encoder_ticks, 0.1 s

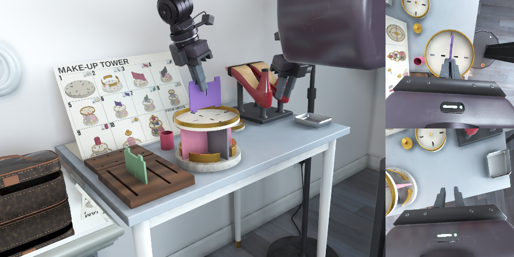R joints 105 43 -119 134 -70 -26 3, 387 -158 151, 34 -3 -94, -8 -100 0, 21. L joints 109 48 -112 120 -59 12 -102, 423 101 210, 3 -31 -95, -100 -8 0, 4. Torso joints 737. Base. Camera -330 567 389, 82 -47 -32, -51 -86 -6
3244,2534,689,3578,1257,1758,2082,21,3293,2597,771,3412,1375,2179,884,4,737,0,0,2048

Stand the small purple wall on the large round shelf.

3244,2535,689,3578,1257,1757,2081,21,3281,2595,766,3410,1385,2165,881,0,737,0,0,2048
